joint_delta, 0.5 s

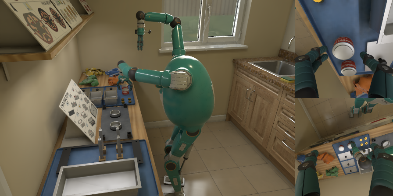R joints 12 147 23 96 -31 97 116, 326 -295 410, 0 0 -100, 0 100 0, 126, tips 0 -75 146, 12 74 147, -12 74 147. L joints 103 -4 -71 42 -89 77 65, 467 -234 60, -1 -22 -98, 100 0 -1, 82, tips 0 50 145, 12 -49 147, -12 -49 146. Torso joints 471. Base. Camera 94 1416 775, 10 -90 -43, -99 -10 -1

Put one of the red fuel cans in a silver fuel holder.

L487492492492494487496495t500494500i500504500m500505500
